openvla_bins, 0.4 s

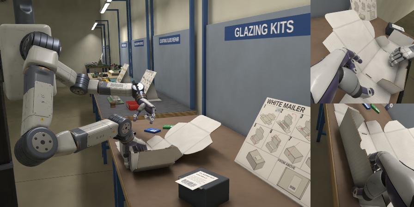R -94 246 1225, 5 98 21, 41 -21 89, 57, tips 17 12 124, 21 90 125, 4 79 124, -12 80 121, -27 82 109. L -60 85 1474, -30 77 -56, -93 -12 34, 49, tips 15 -3 124, 15 -91 125, 6 -44 74, -10 -40 66, -21 -39 59. Base. Camera 480, -3 -98 -18

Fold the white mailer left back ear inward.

128 128 128 128 128 128 155 128 128 128 128 128 128 128 128 128 128 128 128 128 128 128 127 128 132 118 138 132 131 128 128 128 128 128 128 128 128 128 128 128 128 128 128 128 128 128 128
